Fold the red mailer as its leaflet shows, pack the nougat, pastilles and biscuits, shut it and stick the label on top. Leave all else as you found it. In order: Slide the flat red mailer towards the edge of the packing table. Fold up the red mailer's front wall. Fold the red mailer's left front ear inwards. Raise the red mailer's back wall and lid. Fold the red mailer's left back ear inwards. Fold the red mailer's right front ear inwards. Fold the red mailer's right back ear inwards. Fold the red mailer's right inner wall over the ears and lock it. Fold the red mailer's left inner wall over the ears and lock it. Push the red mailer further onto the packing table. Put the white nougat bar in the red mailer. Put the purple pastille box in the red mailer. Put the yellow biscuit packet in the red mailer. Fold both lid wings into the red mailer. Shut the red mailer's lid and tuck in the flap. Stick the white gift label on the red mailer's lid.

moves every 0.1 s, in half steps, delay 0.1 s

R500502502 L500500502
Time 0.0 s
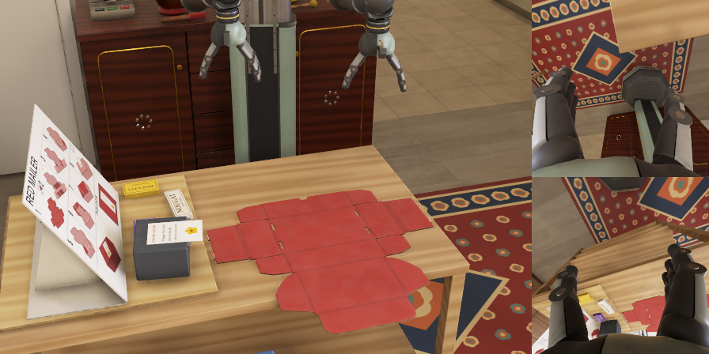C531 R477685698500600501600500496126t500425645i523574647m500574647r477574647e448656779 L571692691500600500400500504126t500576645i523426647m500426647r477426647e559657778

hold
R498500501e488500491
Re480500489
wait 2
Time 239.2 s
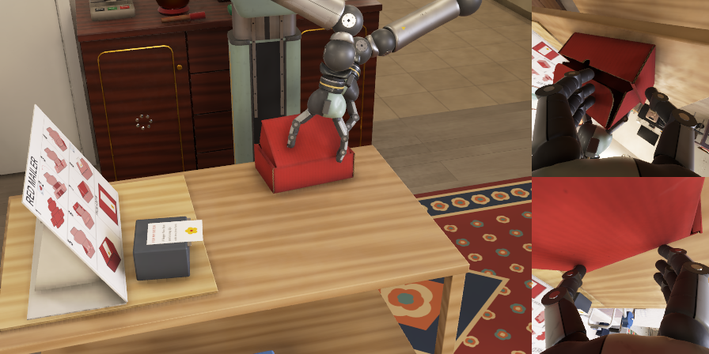C531 R530710636476595482596521484104t500438645i523561647m500560647r477560647e485609673 L540712673462558428589544489075t500547645i523455646m500454647r477453647e641655752

Rt500500499 L501508492489498496500
Lr500504500
Lr500505500
hold
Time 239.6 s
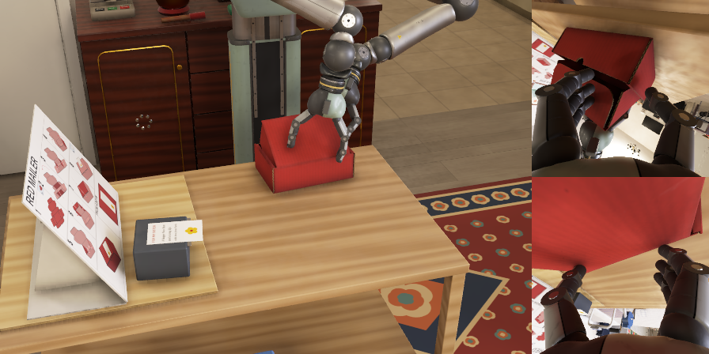C531 R530710636476595482596521484104t500438645i523561647m500560647r477560647e485609673 L541714671464553423590540485075t500547645i523455646m500454647r477452647e639659753

Lr500506500
hold
R497502504500502498500 L496508501502500500500r500507500
R497502504501504496500 L495520503504504501500
R495504505501504494500 L497528506506504501500r500507500
R495504505499504494500t500500501 L497528506506500501500
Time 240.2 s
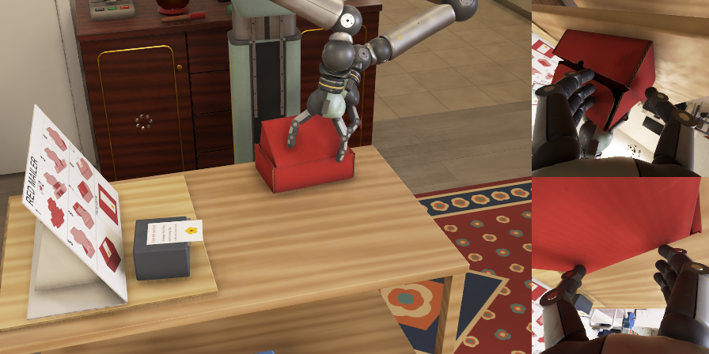C531 R530710636477596482596520482104t500438644i523561647m500560647r477560647e484609672 L541715671463553424590541484075t500547645i523455646m500454647r477454646e639659753

R495506505500504492500 L495526507506500501500
R495506503500504492500 L494526509506500501500r500506500
R495506503499502494500 L497520507
L497510504
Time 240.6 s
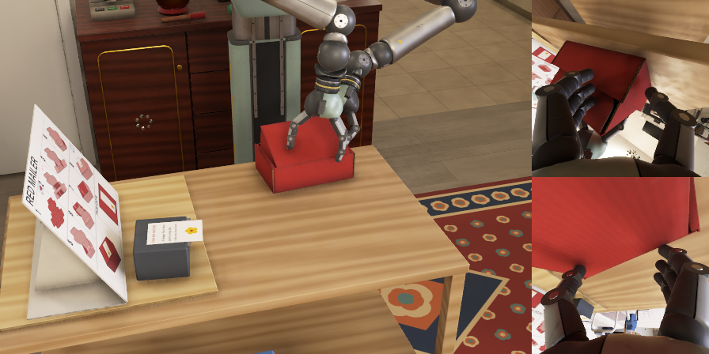C531 R529711637482597483597514479104t500438645i523561647m500560647r477560647e480609670 L540721673461556426590542485075t500547645i523455646m500454647r477455646e639660753

R498502502500500498500
L498502502r500504501
Lr500503501
R498502502500500498500 L494502511
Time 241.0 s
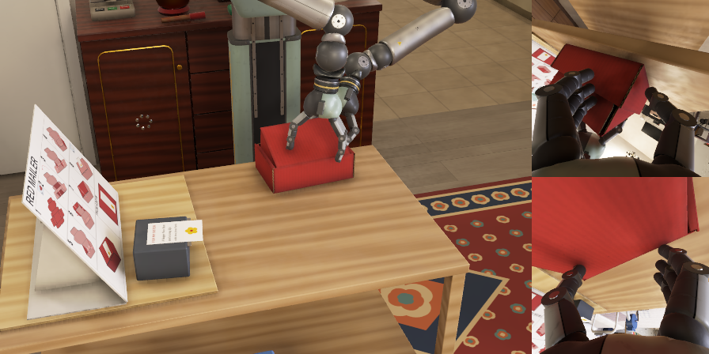C531 R529711637483597483597513479105t500438645i523561647m500560647r477560647e479609670 L540722673461556427589542485075t500547645i523455646m500454647r477456646e638660754

R496504501501502496500 L489502528
R496506501499502494500 L493496546r500502500e505496515
R493508503498502489500 L508488554r500498500
R493510503499504486500t500500499 L521480559r500497499
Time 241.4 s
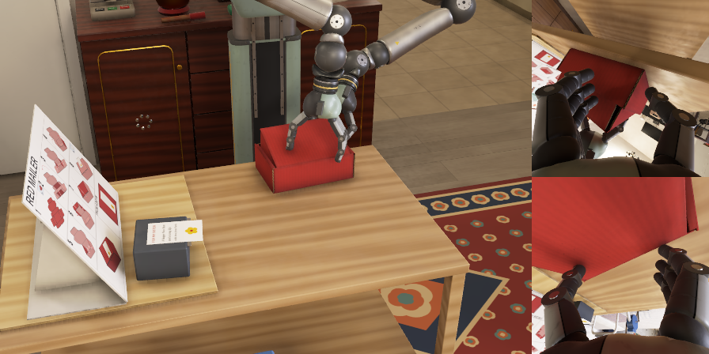C531 R529711637485597483597511478105t500437645i523561647m500560647r477560647e477609669 L540721679462556427589542486075t500547645i523455646m500454647r477458647e639661756

R493512503499502484500 L525478560r500497499
R496512501499502484500 L518484544
R496510501499502486500t500501500 L506494522
Lr500499500
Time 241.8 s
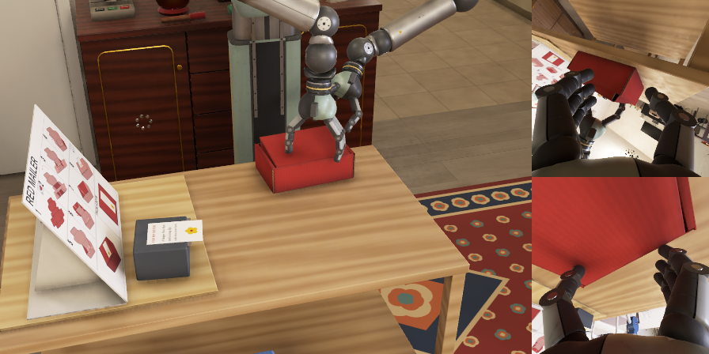C531 R529713637494598483597502476106t500437644i523561647m500560647r477560647e469609667 L545717690462556427589542486075t500547645i523455646m500454647r477456646e643655765

R498506500499500494500t500502501
R498492500t500502501 L500502500
R498472498
R499454496
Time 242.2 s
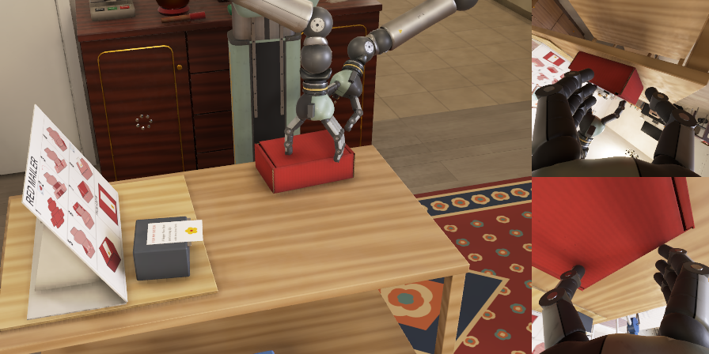C531 R529713637498598483597498476105t500437645i523561647m500560647r477560647e466610666 L545717691462556427589542486075t500547645i523455646m500454647r477455646e643655766

R499448496t500500501e497460506
R500460498t500499500e501466506
R500482502e504488503
hold
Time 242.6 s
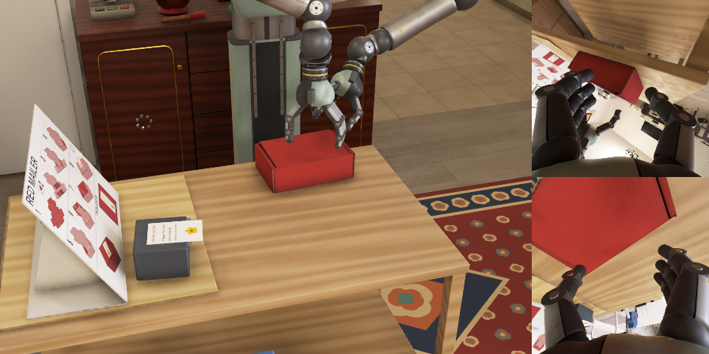C531 R529703636499598482597497476104t500438645i523561647m500560647r477560647e464603667 L545717691462556427589542486075t500547645i523455646m500454647r477455646e643655766

R498502500500500500500
hold
L505490493503504493500t500497500i500504500m500503500r500504500
L519472475506510477500t500493500i500507500m500507500r500507500
